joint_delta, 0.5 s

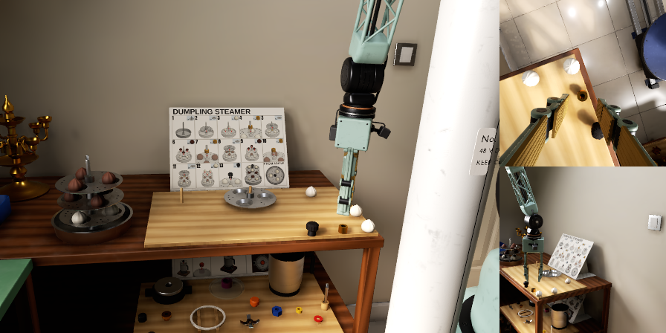R joints 3 41 119 2 21 -67, 695 -35 104, 0 1 -100, -88 47 1, 54. Torso joints 155. Camera -272 401 546, 93 -16 -32, -16 -99 3

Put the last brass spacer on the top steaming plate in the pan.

R498506501476493526500
